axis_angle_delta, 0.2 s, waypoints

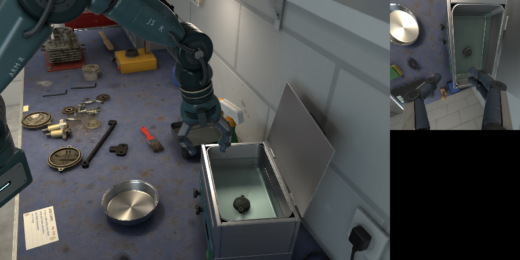R 418 400 296, 13 13 -98, 85 50 18, 47, tips 0 -31 122, 10 30 123, -10 30 123. Camera 648 -166 752, -34 75 -56, 91 42 1

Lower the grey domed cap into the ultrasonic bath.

position: -0.5 -0.3 0.1; rotation: -0.72 0.69 0.06 0.4; gripper: 4.7; thumb: 0.0 0.0 0.0; index: 0.0 0.1 0.0; middle: 0.0 0.0 0.0
